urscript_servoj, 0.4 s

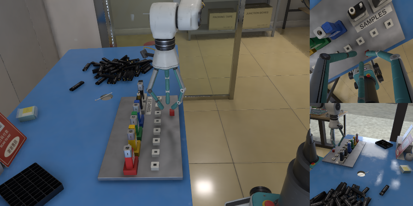R joints 102 47 -108 133 82 -77 -131, 466 -126 69, 0 1 -100, -79 -61 0, 29, tips 0 -21 199, 18 10 199, -18 10 199. Torso joints 246. Base. Camera 338 584 538, 20 -82 -54, -98 -20 -6
servoj([1.7816, 0.8234, -1.8850, 2.3281, 1.4262, -1.3468, -2.2896])
rq_move(213)
set_thumb([0.000, -0.021, 0.199])
set_index([0.018, 0.010, 0.199])
set_middle([-0.018, 0.010, 0.199])
set_torso([0.246])
set_base([0.000, 0.000, 0.0000])

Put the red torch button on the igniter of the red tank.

servoj([1.7608, 0.8774, -1.9359, 2.3531, 1.3651, -1.3227, -2.3134])
set_index([0.018, 0.011, 0.199])
set_torso([0.247])
set_base([0.000, 0.000, -0.0001])
